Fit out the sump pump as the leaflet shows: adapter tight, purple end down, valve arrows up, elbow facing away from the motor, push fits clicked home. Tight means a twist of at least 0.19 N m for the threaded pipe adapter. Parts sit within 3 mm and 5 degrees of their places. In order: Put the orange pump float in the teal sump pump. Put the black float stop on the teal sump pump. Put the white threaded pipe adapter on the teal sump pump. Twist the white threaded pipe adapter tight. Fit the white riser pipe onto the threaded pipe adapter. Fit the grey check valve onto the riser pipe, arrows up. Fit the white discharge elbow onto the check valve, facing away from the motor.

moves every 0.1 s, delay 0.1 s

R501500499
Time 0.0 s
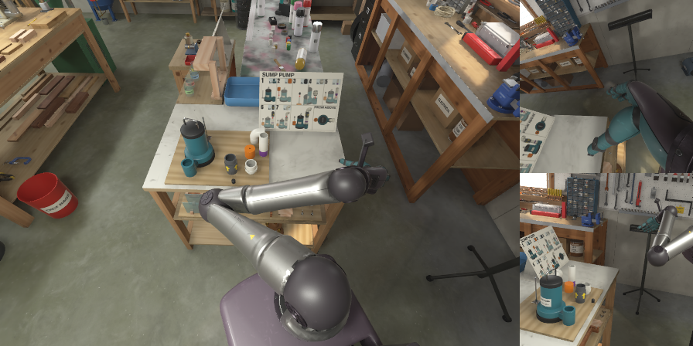C553 R575639366501560580597517486096t515488623i521606624m504606625r487607622l472604602e469647336

B504501495
B514504482
B527508465
B540512449
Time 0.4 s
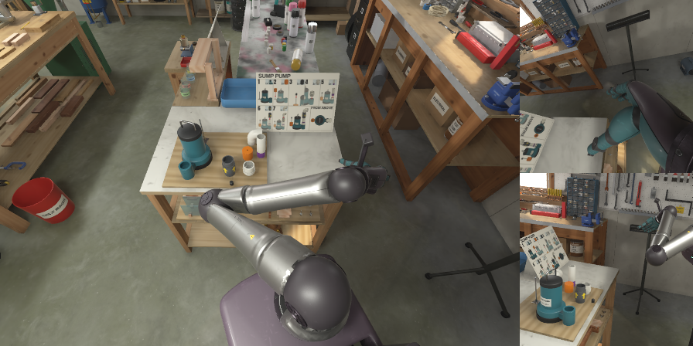C552 R574639367501559580597517486096t515488623i521606624m504606625r487607622l472604602e468647335

B549514437
B554514431
B554514431
B550513436
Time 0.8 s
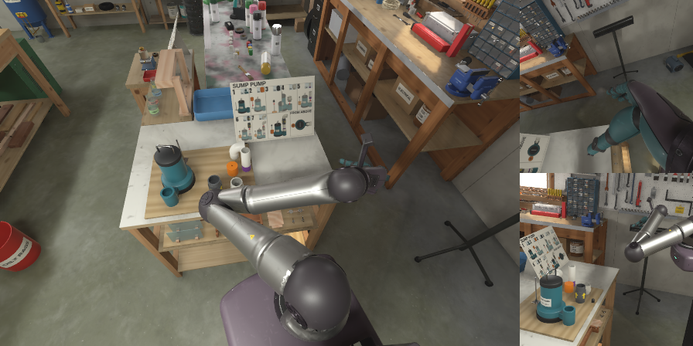C553 R575639366501560580598517486096t515488623i521606624m504606625r487607622l472604602e469647332

B542511446
B530508460
B516504477
hold
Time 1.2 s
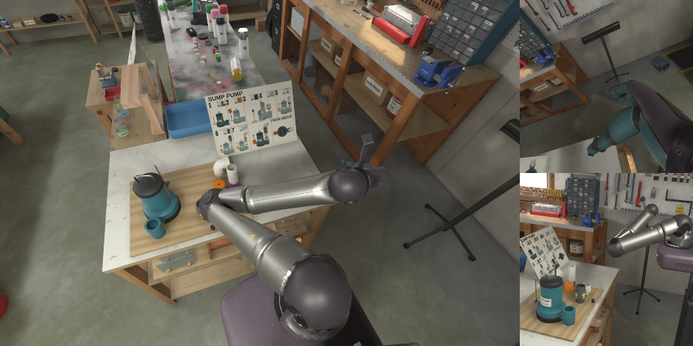C553 R575639365501560580598517486096t515488623i521606624m504606625r487607622l472604602e470647333

hold
hold
hold
hold
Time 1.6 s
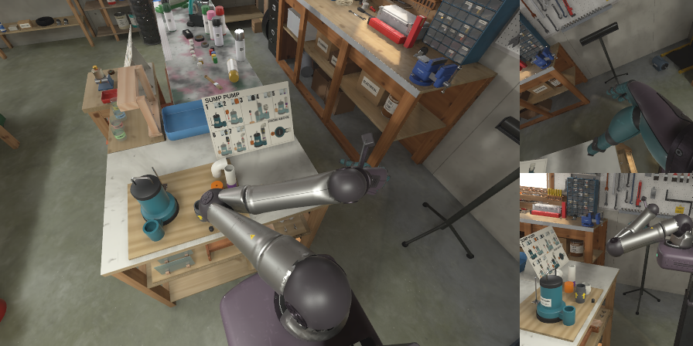C553 R575639366501559580597517486096t515488623i521606624m504606625r487607622l472604602e469647336

hold
hold
hold
Rm500499500
Ri498500500m500485500r500492501l500499501
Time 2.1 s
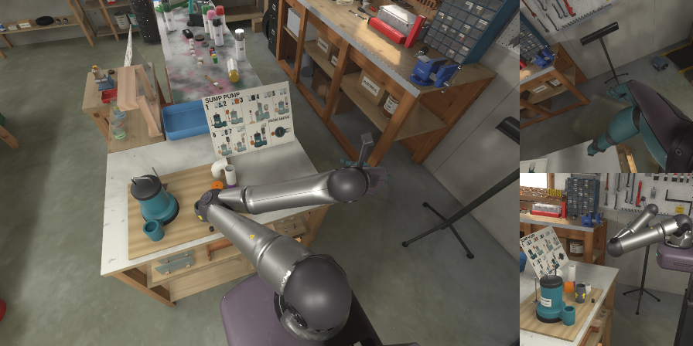C553 R575639366501560580597517486096t515488623i521606624m504606625r487607622l472604602e469647336

Ri496500500m500453485r500462496l502480507
Ri495500500m501446465r502438471l505448498
Rm502460454r503448450l507438471
Ri498500500m502484466r503476452l505461452
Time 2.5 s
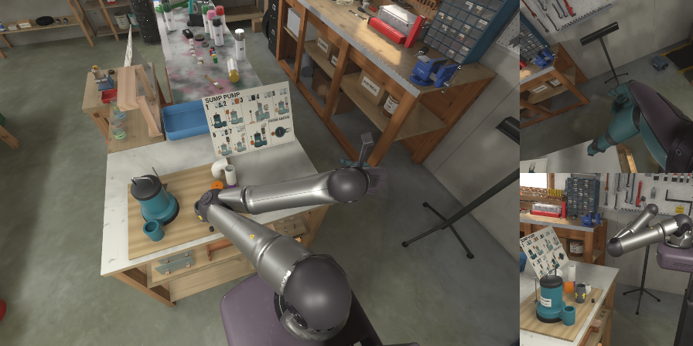C553 R575639366501560580597517486076t515488623i517605624m505553600r488552604l475563606e469647336

Rl502488464
Rm501499495l500501484
hold
R494503501499500500500t500511501i500489501r500500499l500501497
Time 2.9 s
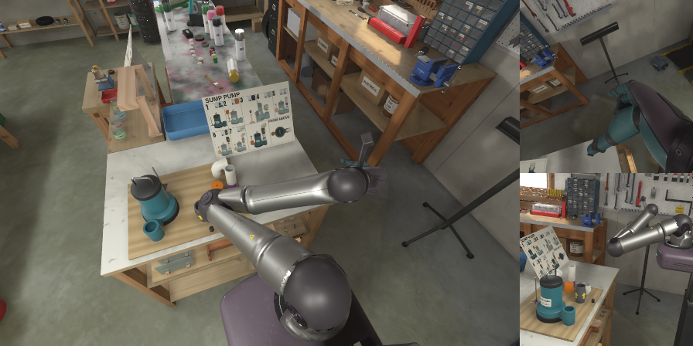C553 R575639366501560580597517486072t515488623i515605624m506544575r490540567l479539562e469647336

R481508503498501500500
R466515507496502500500t500513501e456496451
R453520509494503501500t500505500i500495500e441483433
R445524510492503501500t500504501i500493501m500500499e438471422
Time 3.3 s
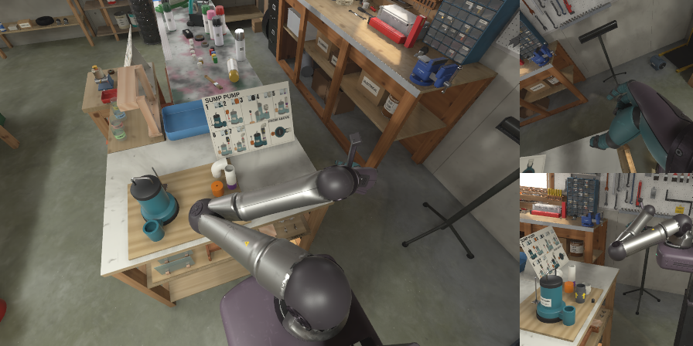C553 R568642367502562579597517484053t515501624i515594625m507544575r490540566l478539560e463649328

R440526511492503501500t500513501i500484501m500500497r500500498l501500498e447472416
R439527512492503500500t500501500i500499500m499500500r499500500l501500500e458469418
R439526513492503500500m500500501r500500501e471478426
R439526513492503500500r500500501e482489436
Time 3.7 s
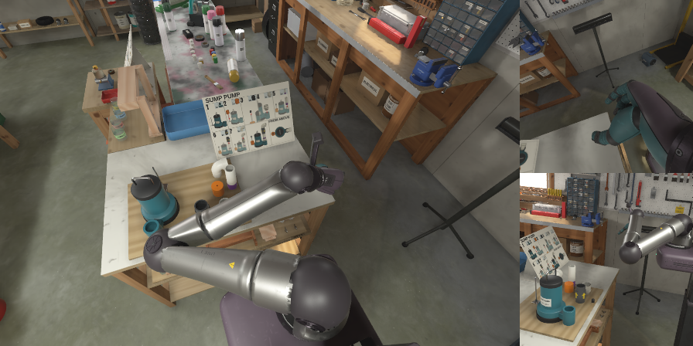C553 R551650371504568573596517479040t515509625i515583626m506544573r490540565l479539559e445640302

R439526512492503501500e489488448
R439527512492503501500e493492457
R439527512492503501500e497497467
R440527512492503501500e500506475
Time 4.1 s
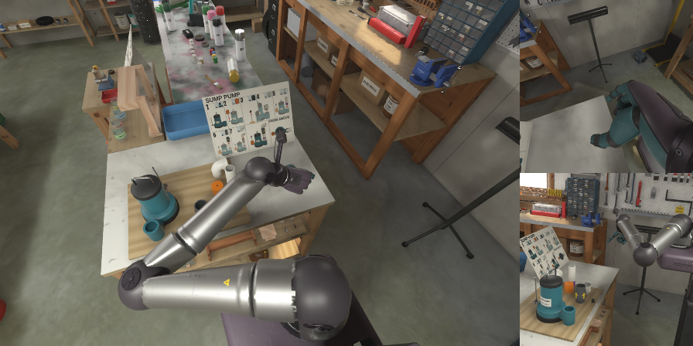C553 R527660375506575566596515474049t515503625i515590625m507544574r490540566l479539559e439635283

R440527513492504501500e501507484
R440527512492504501500e502507491
R439527512492503501500e502506497
R440527512492503501500
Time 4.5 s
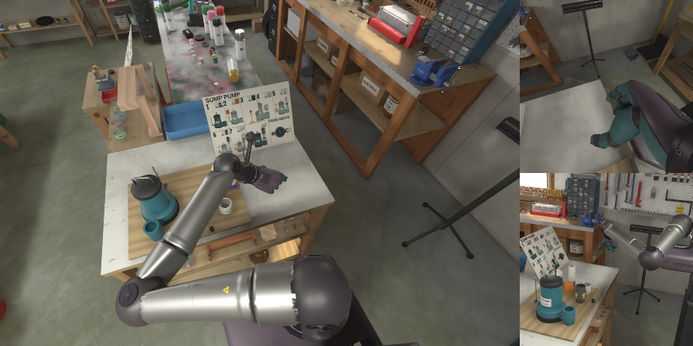C553 R507670379509581558594512469049t515503625i515590625m507544574r490540566l479539559e440637276

R440527512492503501500
R440527513491503500500e498491513
R439527513491503500500e497485518
R440526512492503501500e498486522
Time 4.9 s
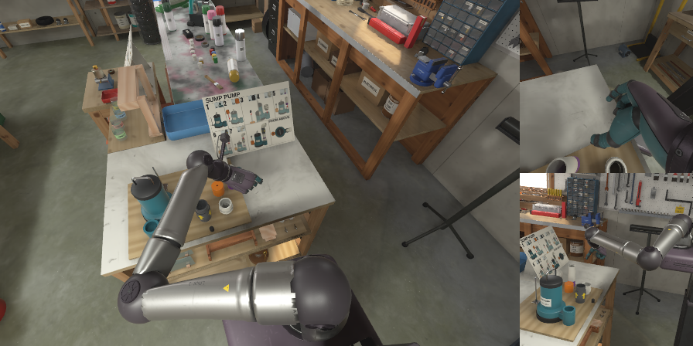C553 R486679383511586550593509464049t515503625i515590625m507544574r490540566l479539559e440638277

R441525512493503501500
R444525511493503501500
R448524511493503501500
R455523510494503501500
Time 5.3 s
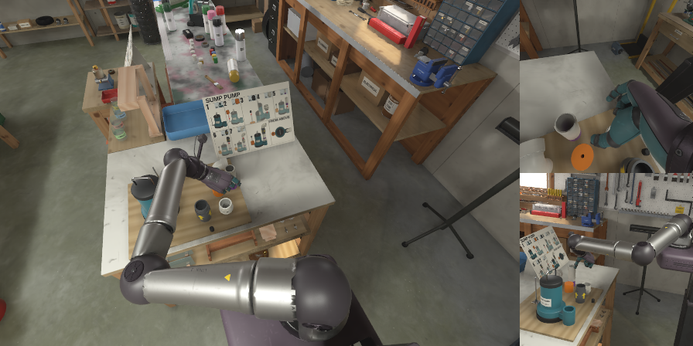C553 R466689387513590542591506460049t515503625i515590625m507544574r490540566l479539559e440635285

R462522510495502501500
R471522509496501501500
R480522509497501501500
R489518507
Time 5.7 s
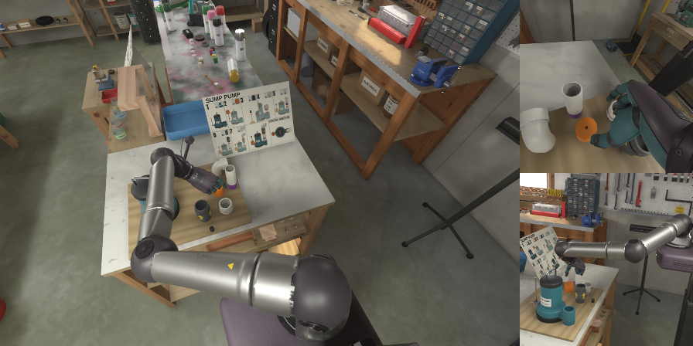C553 R454696390514592536590503457049t515503625i515590625m507544574r490540566l479539559e442635296

hold
hold
R501500500
hold
hold
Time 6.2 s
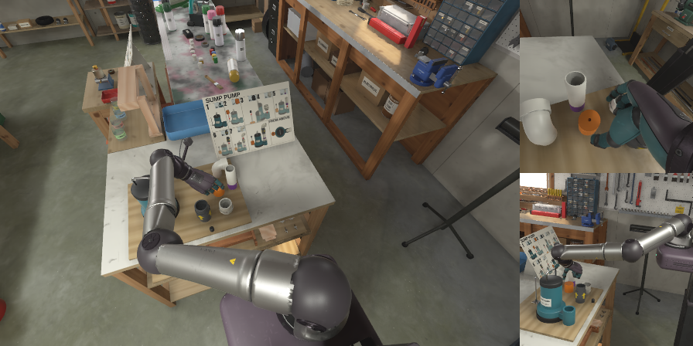C553 R451700392513593535590503457049t515503625i515590625m507544574r490540566l479539559e443636300

hold
hold
R502499499
R503498499
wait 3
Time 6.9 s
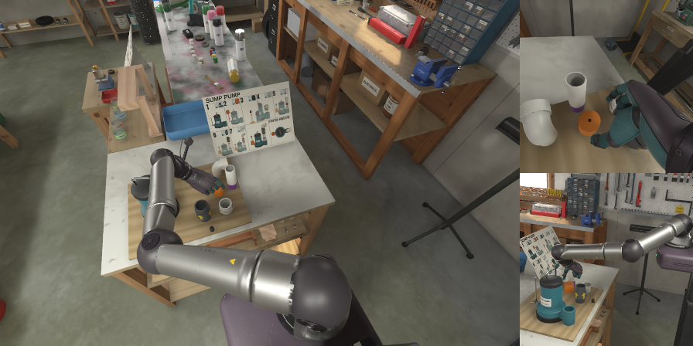C553 R452700392513593535590504457049t515503625i515590625m507544574r490540566l479539559e443636300

R501508501
R501516504
R502525507
R504527509
R505527509500500500500
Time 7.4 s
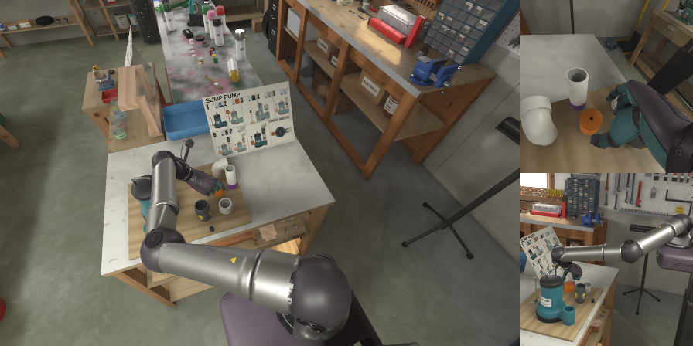C553 R452704393513593535590503457049t515503625i515590625m507544574r490540566l479539559e444638302

R505524509
R504520507
R503515506
R502510503
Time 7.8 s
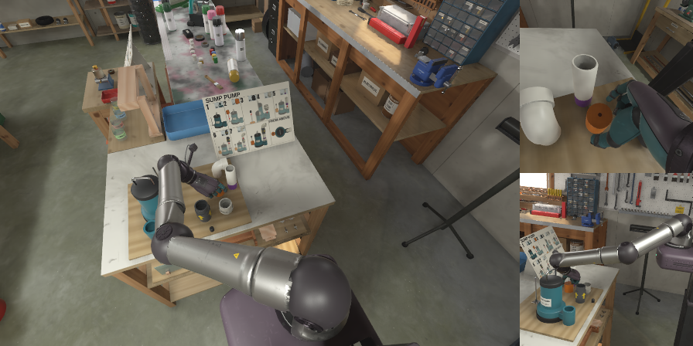C553 R453713396514593535590503457049t515503625i515590625m507544574r490540566l479539559e448642307

hold
hold
hold
hold
Rt500511500i500487500
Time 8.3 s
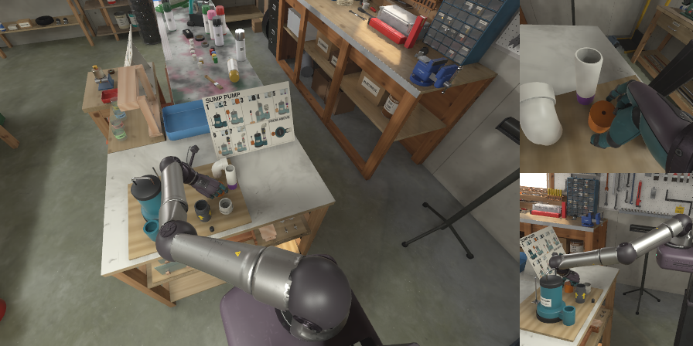C553 R453716397514593535590503457049t515503625i515590625m507544574r490540566l479539559e449643309

hold
Rt500510500i500488500
Rt500509500
Rt500501500
Rt500509499i501488498m500500498r500500498l500500498
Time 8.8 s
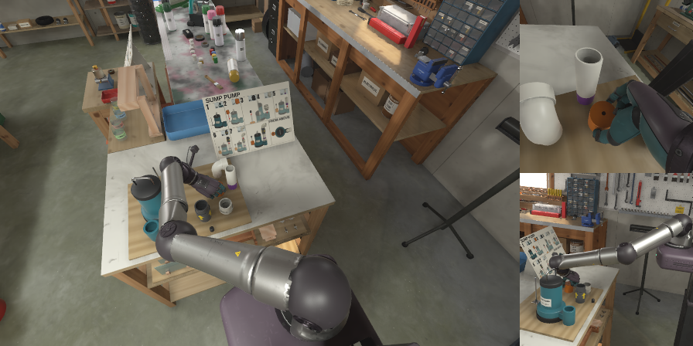C553 R453716397514593535590503457032t515514625i515577626m507544574r490540566l479539559e449643309

Rt501517497i502480496m500500497r500500497
Rt501521496i502478495m500500497r500500497l500500497
Rt502524495i503476494m500500497r500500497
Rm500500497r500500497l501501498
Rm500500497r500500497l501501498
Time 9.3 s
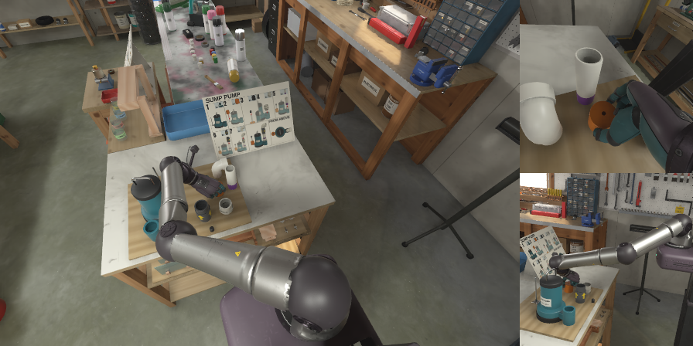C553 R453716397514593535590503457030t515515624i515575625m507544571r490540563l479539556e449643309

Rm500500497r500500497l500501498
hold
Rm500500497r500501497l500500498
R501497499500501500500
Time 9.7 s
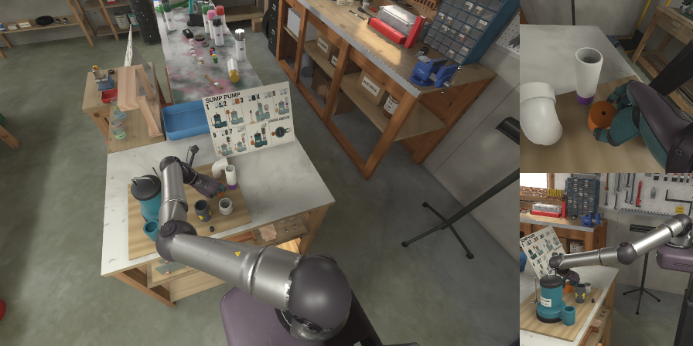C553 R453716397514593535590503457030t515515624i516575625m507544567r490540559l479541554e449643309

R499487500499506503500m500500497l500501498
R496476501499512506500
R492470502498520509500m500501498r499501499l500501499
R490470502497526511500
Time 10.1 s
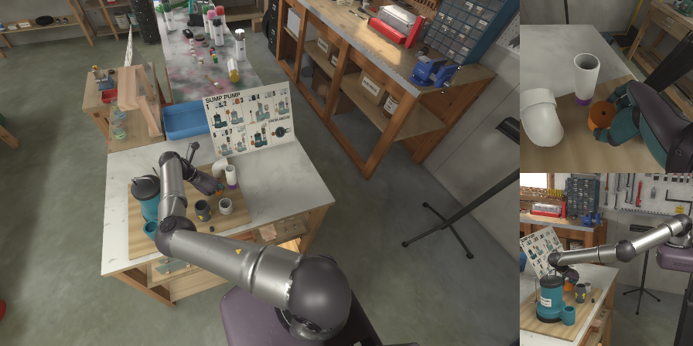C553 R452711397513593533586506450030t515515624i516575625m507544564r490541557l478542552e449640311

R488471503497530513500
R487472503496532513500r500502499
R486473503496533513500
R487474503495533512500
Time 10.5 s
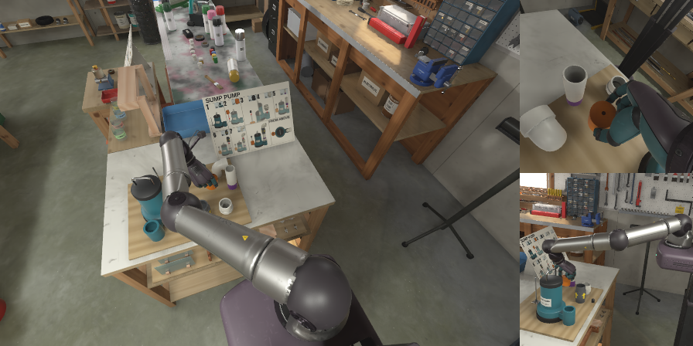C553 R447702398510596526563514424030t515515624i516575625m507545563r490543556l478542551e452631322

R487474503495533512500
R487473502495533511500
R486473502494534510500
R486473502494534510500
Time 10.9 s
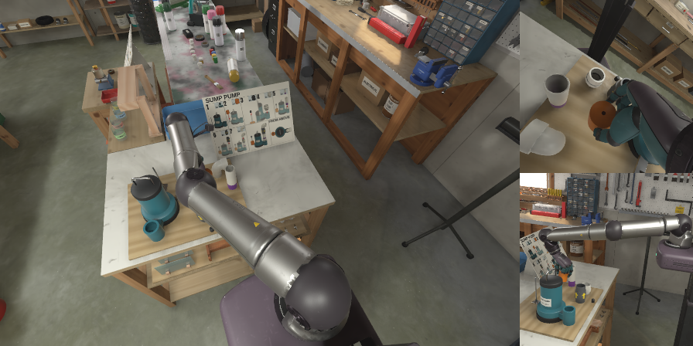C553 R442694399506598518528516405030t515515624i516575625m507545563r490543556l478542551e460623334

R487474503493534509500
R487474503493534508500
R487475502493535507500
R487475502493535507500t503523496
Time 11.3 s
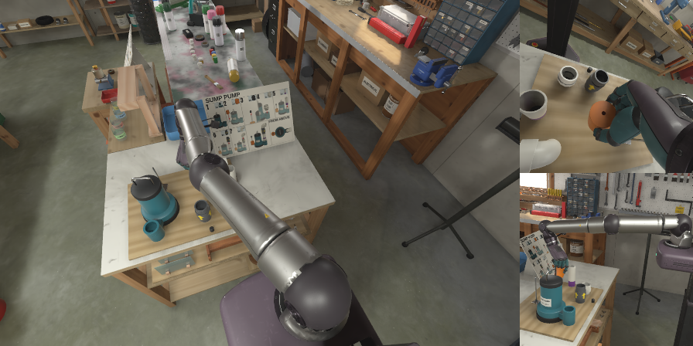C553 R437685399502600509488509401030t515515624i516575625m507545563r490543556l478542551e468619342

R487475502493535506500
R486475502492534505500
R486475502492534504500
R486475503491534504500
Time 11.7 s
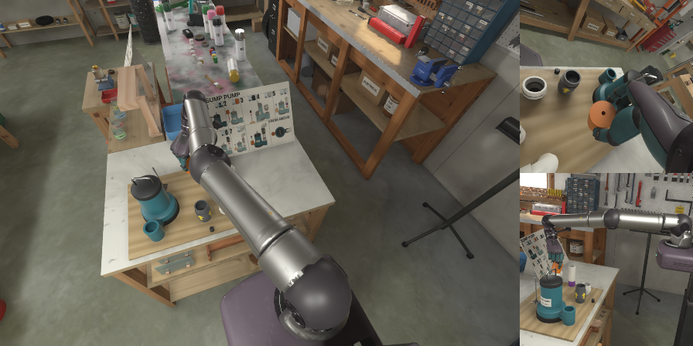C553 R432678400498600501454501411030t516515624i516575625m507545563r490543556l478542551e469612343

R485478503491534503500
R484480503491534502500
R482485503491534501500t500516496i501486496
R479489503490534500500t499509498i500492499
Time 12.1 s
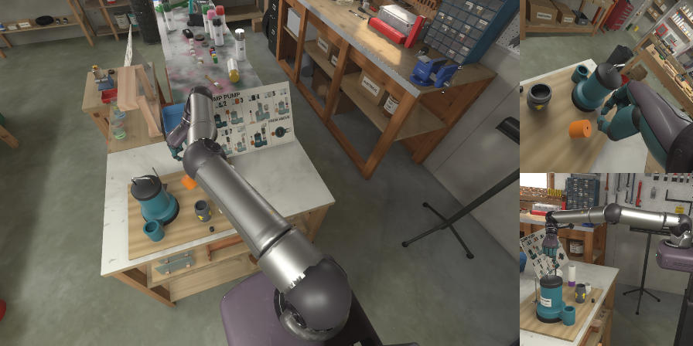C553 R426670401493599492420490441000t518537621i518552620m507545563r490543556l478542551e468605341

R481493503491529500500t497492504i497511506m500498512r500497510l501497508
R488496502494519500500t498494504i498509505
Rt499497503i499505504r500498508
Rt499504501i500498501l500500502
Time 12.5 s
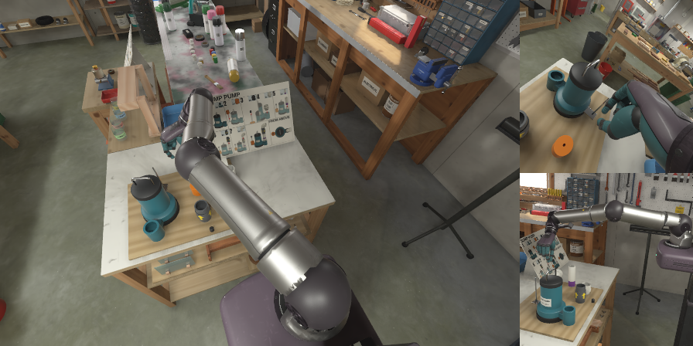C553 R420668402490598484406486468003t516533624i516559625m507543573r490540565l479539558e465601338

Rt499506500i500495500r500500501
Rt499502500i500497500
R504503499500505501500t500486500i499515500
R507508498500513501500t500473500i499528500
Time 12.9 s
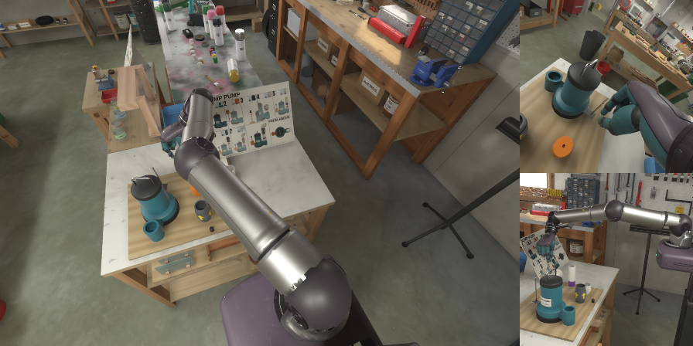C553 R420668402490598485406485470000t515537625i516556626m507543575r490540566l479539559e465601338

R510514497499521502500t501469499i499532499
R512518496499528502500t500479499
R515521496498532503500
R516523496497534503500
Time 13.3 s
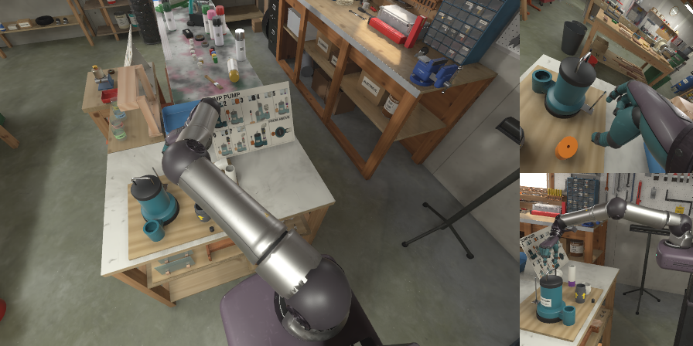C553 R422672402485598486402483489044t515506624i515588625m507543575r490540566l479539560e461597333

R517523496497534504500
R516524496496534504500
R516523496495534504500e489495483
R516524496494535504500
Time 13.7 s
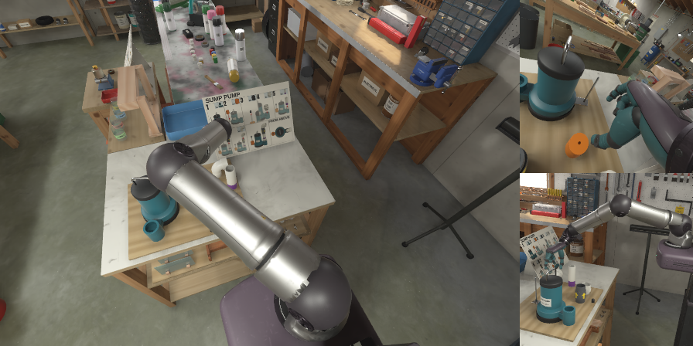C553 R427681401475596491408479533049t515503624i515590625m507543575r490540566l479539560e457592326

R516524496494534505500
R516524496493534505500
R517523496492533505500
R516523496491533506500e494502491
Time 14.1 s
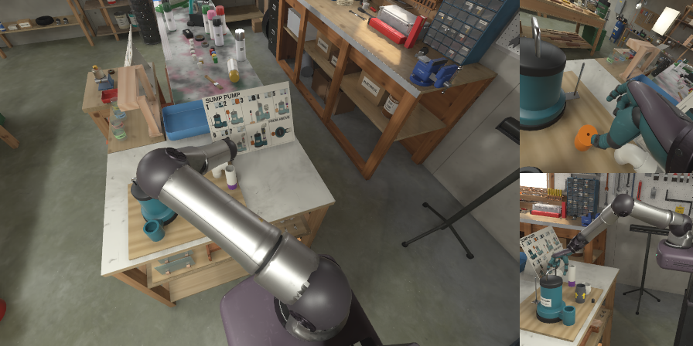C553 R431689400466594495429479567049t515503624i515590625m507543575r490540566l479539560e454591322

R514522496492530506500e493504491
R513521497492528505500e494506493
R511520497493525505500
R509520497493522505500
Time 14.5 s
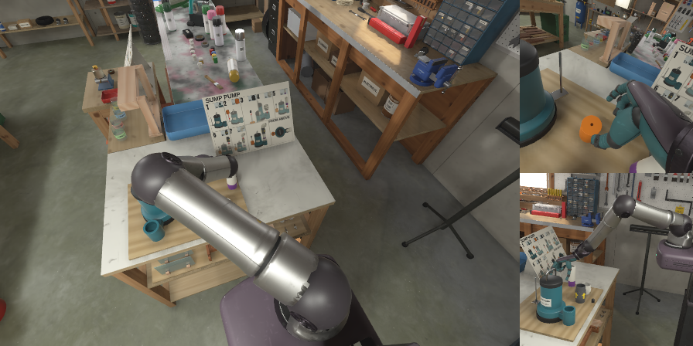C553 R435696399459591498458483589049t515503624i515590625m507543575r490540566l479539560e453592319

R504521497494517504500
R501522498495513503500
R499517499
R499510500499504501500
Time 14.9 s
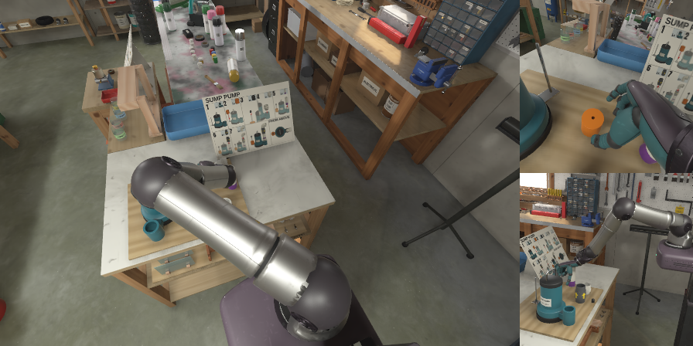C553 R436703399455589501477488597049t515503624i515590625m507543575r490540566l479539560e451594319

hold
hold
hold
R498507499
R494514500e495516498
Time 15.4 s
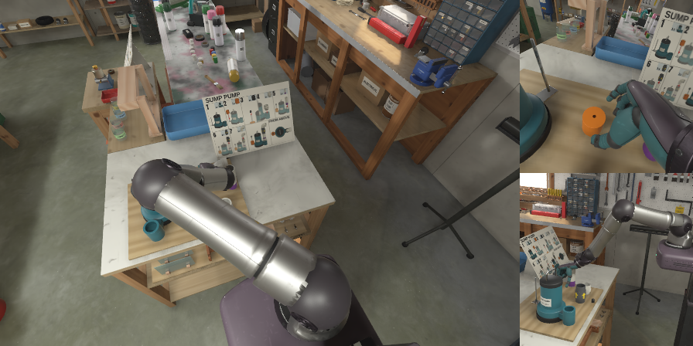C553 R436705399454589501479488597049t515503624i515590625m507543575r490540566l479539560e451596319

R491520500
R490521500
R491519500500500500500
R493515500
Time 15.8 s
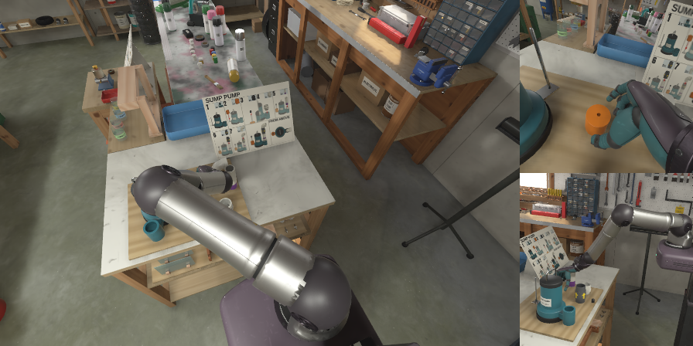C553 R433711399455589501479488597049t515503624i515590625m507543575r490540566l479539560e450602319

R496510500
R499504499
hold
hold
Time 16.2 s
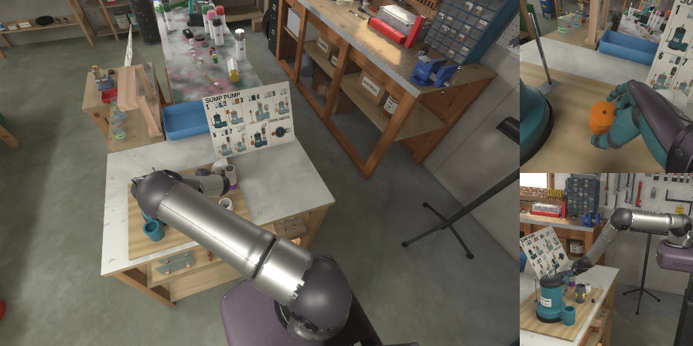C553 R431715399455589501479488597049t515503624i515590625m507543575r490540566l479539560e449606319

hold
hold
Rt500513500i500487500
hold
Rt500512500i500488500
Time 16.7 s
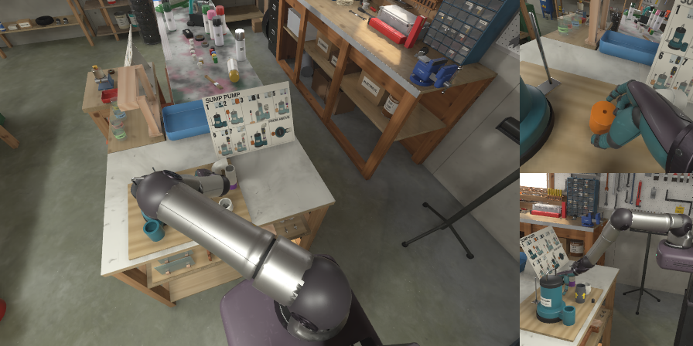C553 R431715399455589501479488597044t515506624i515587625m507543575r490540566l479539560e449606319

Rt500508500
Rt501501500i501496500
Rt501509499i502488498m500500497r500500498l500500498
Rt501518497i502479496r500500497l501500497
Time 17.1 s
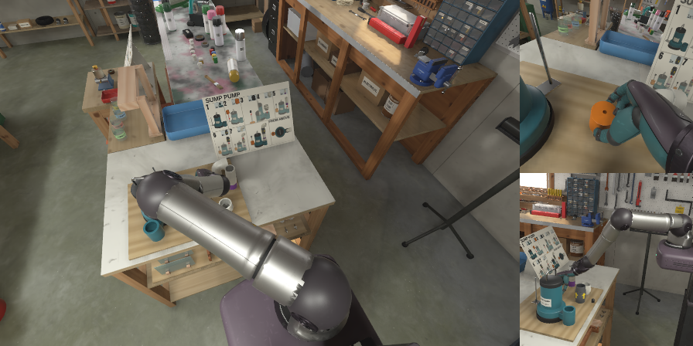C553 R431715399455589501479488597031t515514624i515578625m507543575r490540566l479539559e449606319

Rt501522496i502478495m500500497r500500497
Rt501525495i502477495m500500497r500500497l501501497
Ri503477495m500500497r500500497
Rm500500497r500500497l500500498
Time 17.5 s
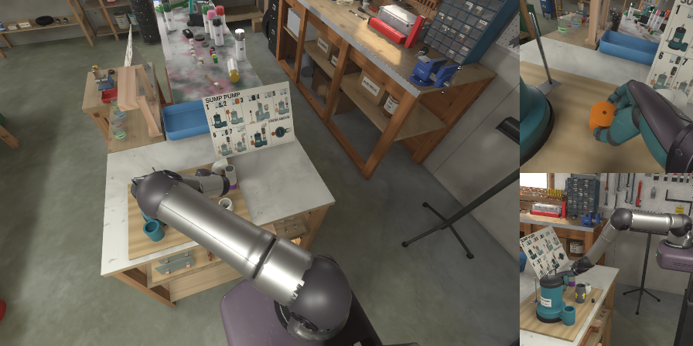C553 R431715399455589501479488597029t515515624i514576625m507543570r490540562l479540556e449606319

Rm500500497r500500497l500500498
hold
Rm500500497r500501497l500501498
R501497500
R498486500500497499500
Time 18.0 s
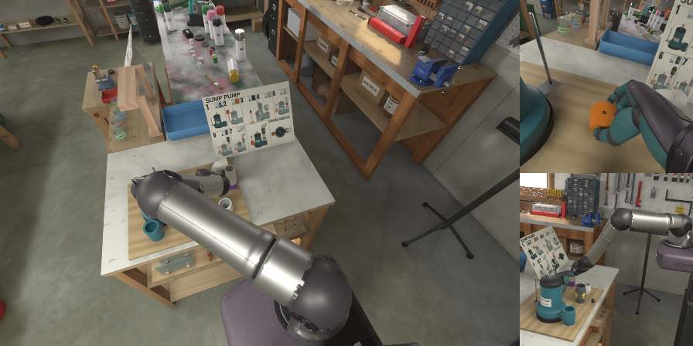C553 R431715399455589501479488597029t515516624i515576625m507543566r490540558l479540553e449606319

R495471501500492498500m500501498r500501499l500501499e504477500
R488456501501485497500
R484446501501479497500
R479441502501475497500t502524495m500501499r499501499
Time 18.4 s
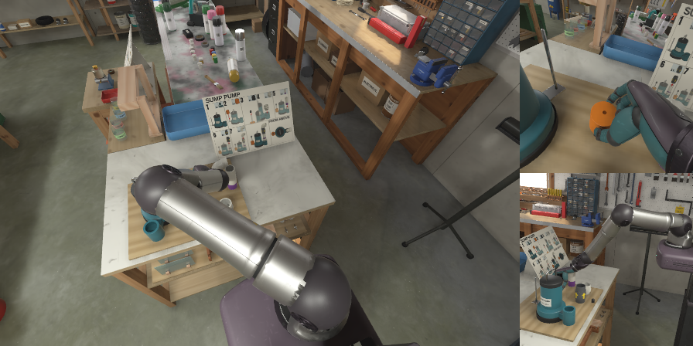C553 R429708399456590498472489595030t515516624i515576625m507544564r490541557l478541551e450600319

R477438502500472497500e518461508
R475438502499470497500e517469507
R474438502499469498500e514479508
R471443502498468499500
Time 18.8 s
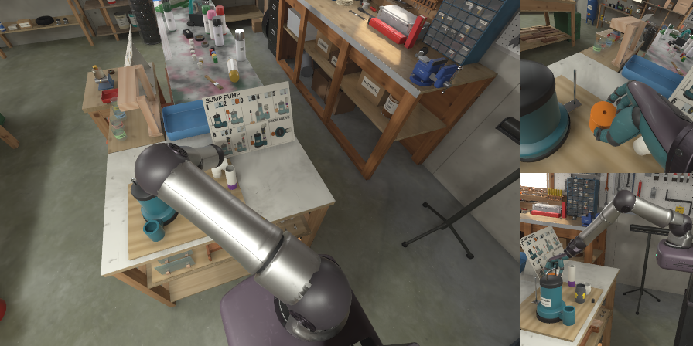C553 R421689399462591486444489582030t515516624i515576625m507545563r490542556l478542551e456586321

R469449502498469499500
R465460502497470500500
R463472502497473501500
R462485501497477502500
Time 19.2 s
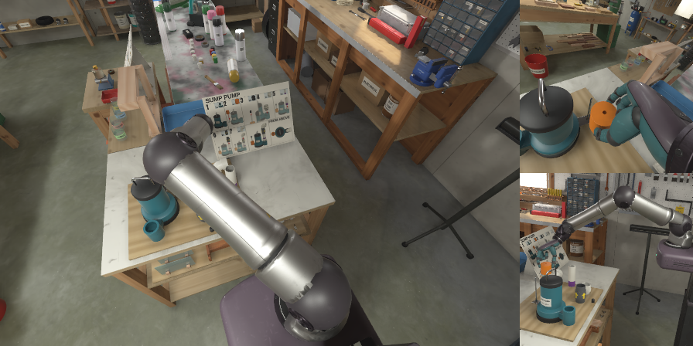C553 R410672400471592472418492557030t515516624i515576625m507545563r490542556l478542551e460584325

R463495501497481502500
R470504500498485502500
R478508500498489502500
R487508499499493502500
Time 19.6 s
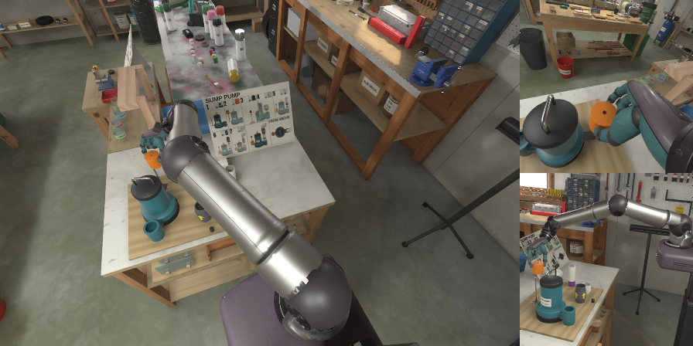C553 R398669400478590463407492536030t515516624i515576625m507545563r490542556l478542551e462596333

hold
hold
hold
hold
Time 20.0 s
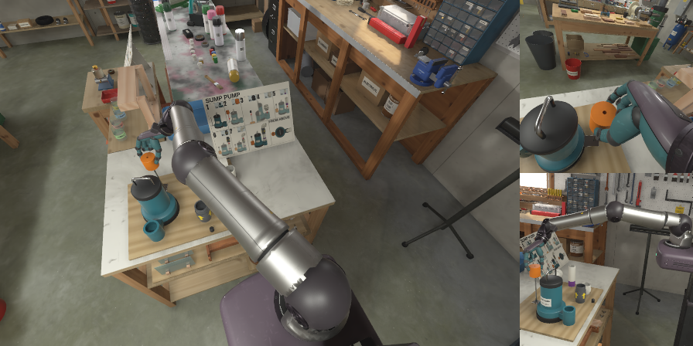C553 R395671400479589460405492530030t515516624i515576625m507545563r490542556l478542551e464602337

R502501498500501501500
R502502498
R502502497
hold
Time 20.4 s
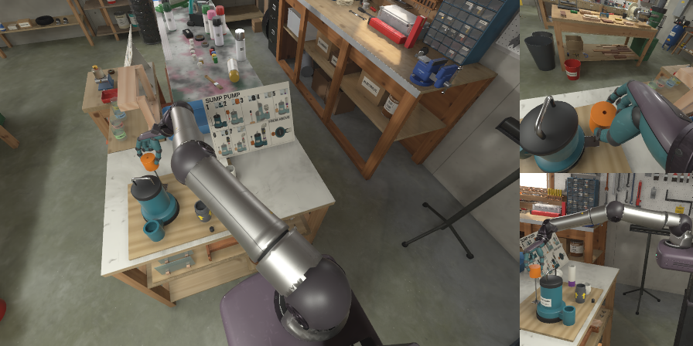C553 R394671400478589461405491531030t515516624i515576625m507545563r490542556l478542551e464602336

R502500499499500501500
hold
hold
hold
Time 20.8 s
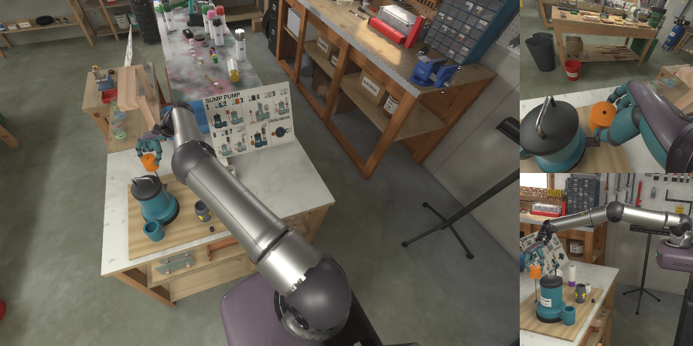C553 R395672399478589460405490531030t515516624i515576625m507545563r490542556l478542551e464602337

hold
R502500499t503524495r500501500
R502502499500500499500
R502504499
R501505499
R501506499
